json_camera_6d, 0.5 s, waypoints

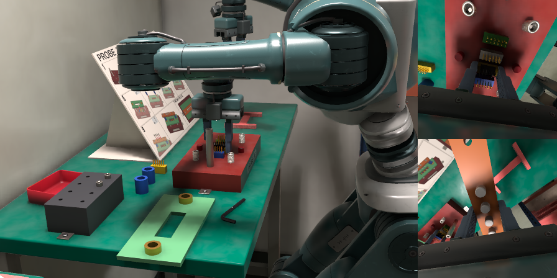R 71 -216 1417, 3 95 32, 68 -26 69, 40. L 23 18 1182, 3 95 32, 97 5 -24, 35. Base. Camera 456, -3 -95 -32
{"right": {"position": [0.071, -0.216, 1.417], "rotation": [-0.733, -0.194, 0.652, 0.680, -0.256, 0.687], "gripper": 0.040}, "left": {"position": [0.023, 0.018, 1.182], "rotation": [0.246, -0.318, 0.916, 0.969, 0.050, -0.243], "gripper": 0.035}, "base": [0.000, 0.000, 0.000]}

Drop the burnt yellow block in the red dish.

{"right": {"position": [0.071, -0.216, 1.416], "rotation": [-0.732, -0.193, 0.653, 0.680, -0.255, 0.687], "gripper": 0.030}, "left": {"position": [0.022, -0.006, 1.174], "rotation": [0.246, -0.318, 0.916, 0.969, 0.051, -0.242], "gripper": 0.000}, "base": [0.000, 0.000, 0.000]}
